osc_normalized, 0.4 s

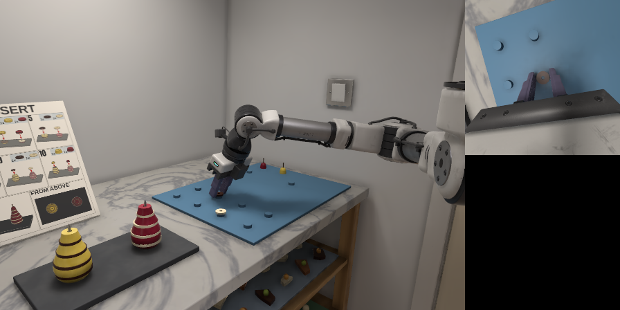R 809 -34 28, 44 3 -90, 6 -100 0, 28. Base. Camera 174 530 352, 70 -67 -25, -69 -72 2

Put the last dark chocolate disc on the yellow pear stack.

[-0.008, 0.039, 0.077, 0.000, 0.000, 0.000, 0.60, 0.000, 0.000, 0.000]
